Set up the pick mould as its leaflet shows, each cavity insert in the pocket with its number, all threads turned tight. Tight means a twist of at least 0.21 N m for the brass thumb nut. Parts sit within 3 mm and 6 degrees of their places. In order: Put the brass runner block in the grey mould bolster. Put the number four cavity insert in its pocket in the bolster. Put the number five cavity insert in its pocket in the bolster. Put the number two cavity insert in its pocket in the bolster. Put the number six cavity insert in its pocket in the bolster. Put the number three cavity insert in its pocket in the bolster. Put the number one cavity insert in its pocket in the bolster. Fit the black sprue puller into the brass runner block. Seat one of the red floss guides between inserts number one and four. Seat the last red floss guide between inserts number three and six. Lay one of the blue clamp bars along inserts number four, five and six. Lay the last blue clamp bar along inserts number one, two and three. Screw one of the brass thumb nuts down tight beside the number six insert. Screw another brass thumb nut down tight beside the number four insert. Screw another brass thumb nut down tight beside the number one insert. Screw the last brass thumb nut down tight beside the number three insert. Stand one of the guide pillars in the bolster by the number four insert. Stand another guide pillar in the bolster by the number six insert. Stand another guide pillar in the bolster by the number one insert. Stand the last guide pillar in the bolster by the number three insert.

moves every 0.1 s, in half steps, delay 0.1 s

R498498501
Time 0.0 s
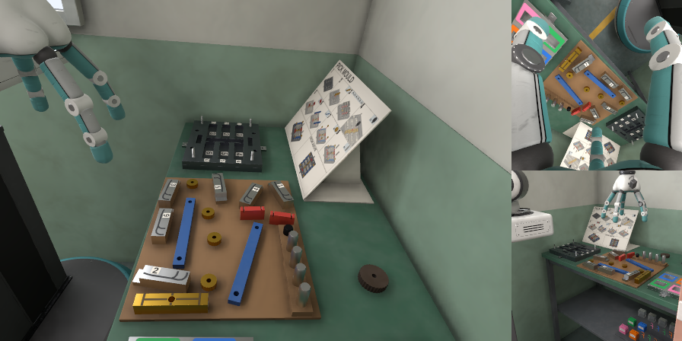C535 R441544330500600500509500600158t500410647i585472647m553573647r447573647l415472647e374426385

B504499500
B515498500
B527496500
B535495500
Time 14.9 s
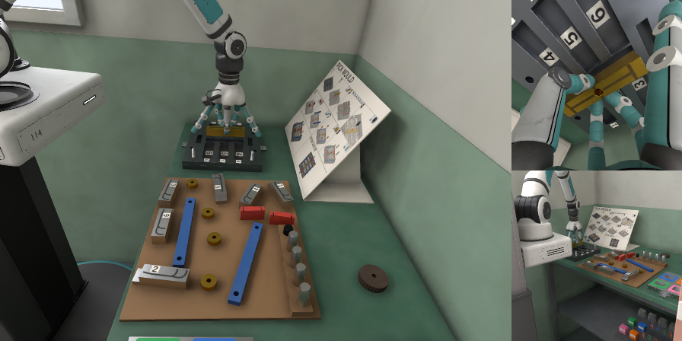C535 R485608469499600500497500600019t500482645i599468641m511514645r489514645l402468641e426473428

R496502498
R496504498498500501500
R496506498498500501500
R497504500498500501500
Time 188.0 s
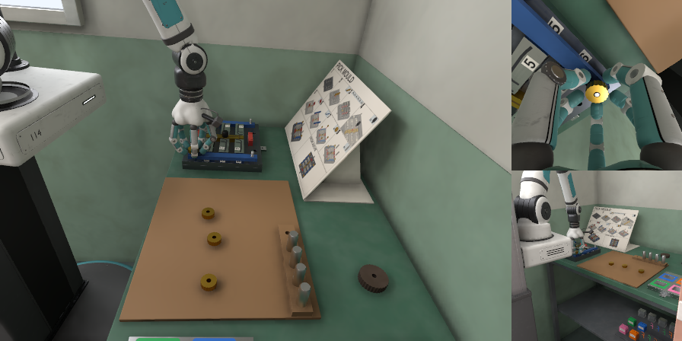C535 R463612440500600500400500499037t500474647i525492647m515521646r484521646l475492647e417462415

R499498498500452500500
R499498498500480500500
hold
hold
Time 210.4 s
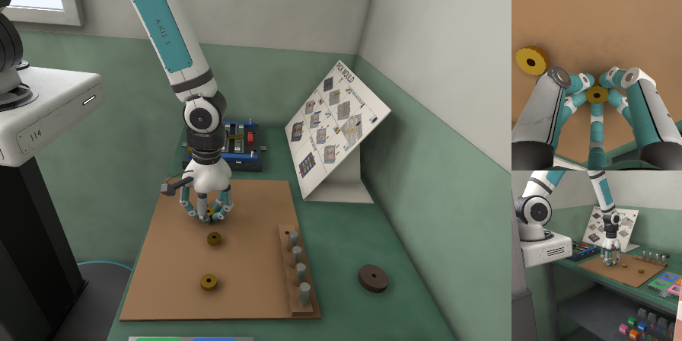C535 R481620383501600500510500600023t500481646i518493646m512516646r489516646l482493646e431468388

R498486501500498500500i476510484
R501472509500488500500t500512493i483508489m490484489r511484489l517507489
R509454523501474502500t500512494i483508490m490485490r510484490l516507490
R518444543501456502500t500513493i482508489m489484489r511483489l517508489
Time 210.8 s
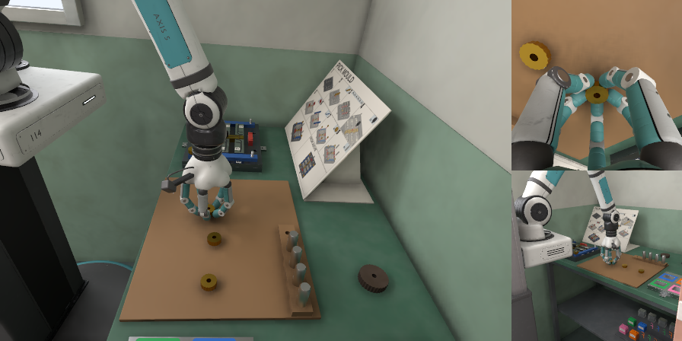C535 R481617384501600500506500600023t500481646i519493646m512516646r489516646l482493646e429467389

R528442564500436500500t500515492i479509487m488481487r513481486l520509487
R534452579500424500500t500517490i477510485m486479485r515479484l523509485
R538466588501420502500i476510484m486478484r515478483l524510484
R541482593501420502500
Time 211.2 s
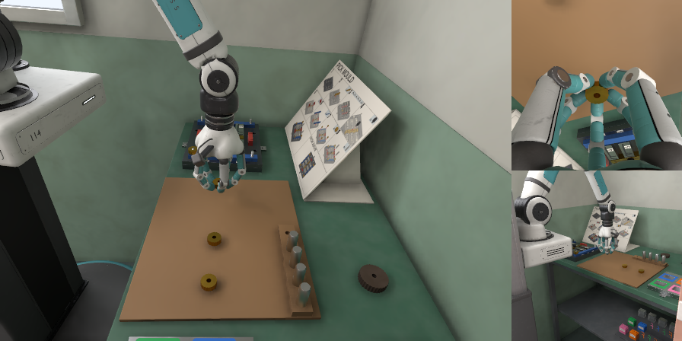C535 R487606397500600500463500593023t500481646i519494646m512516646r489516646l481494646e424463395

R541492593502420499500
R538498593502418499500
R538498593502418499500
R538498588502420499500
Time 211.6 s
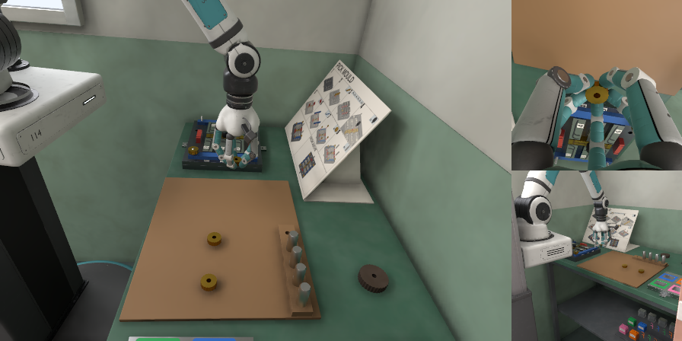C535 R496604418500600499416500554023t500481645i518494646m512516646r489516646l482494646e428466404

R536498582502422499500
R530502570503432500500
R521506551503446500500
R512506531502464499500
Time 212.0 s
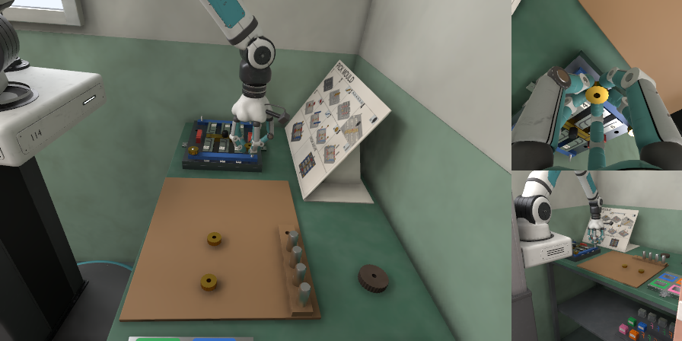C535 R504604437499600500400499500023t500481645i518494646m512516646r489516646l482494646e433472413

R504504512502484499500
R500500503502496499500i476511484
hold
R498498497
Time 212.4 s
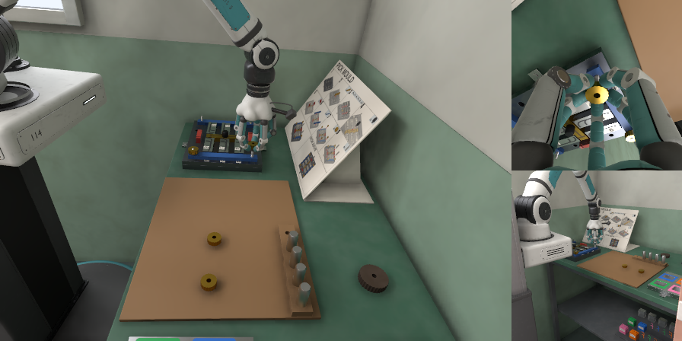C535 R506606441500600500401500483023t500481645i518494646m512516646r489516646l482494646e435474415

hold
hold
R499498498
R499500498499500498500
R499502498
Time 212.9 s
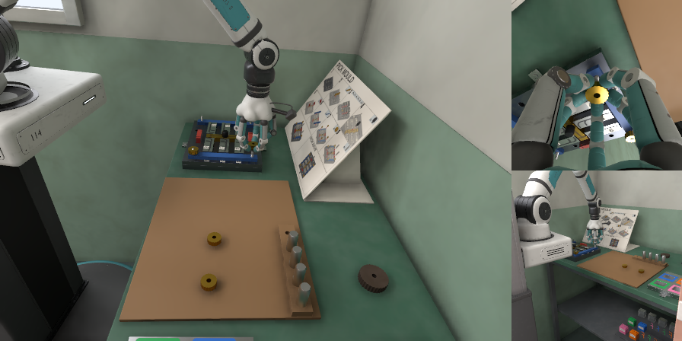C535 R506606441500600500401500483023t500481645i518494646m512516646r489516646l482494646e435474415

R499504498t500517490i477512484l523511484
R499504498
R499506498
R499508498
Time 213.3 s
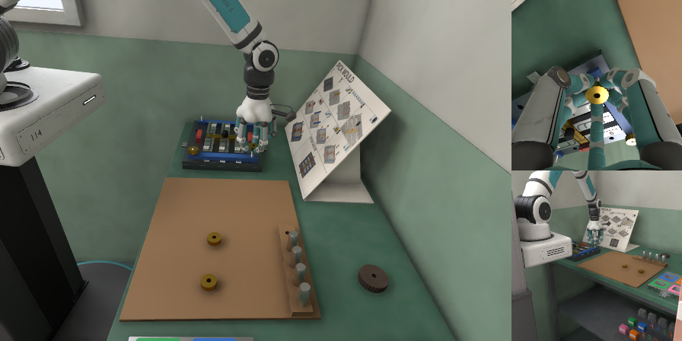C535 R506607441500600500401500483023t500481645i519494646m512516646r489516646l481494646e435475415

R497508500
R496508498
R496512498
R499498498
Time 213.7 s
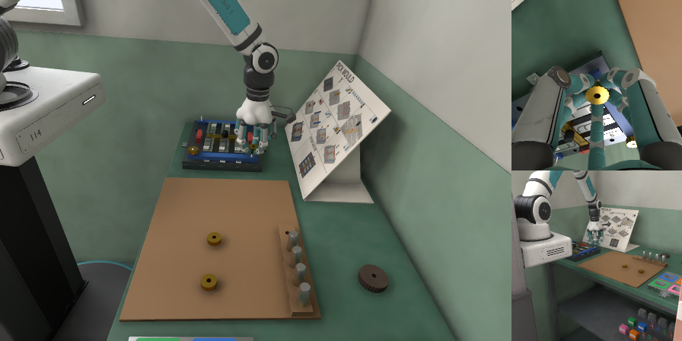C535 R506608441501600500401501483023t500481645i519494646m512516646r489516646l482494645e436476415

hold
hold
hold
hold
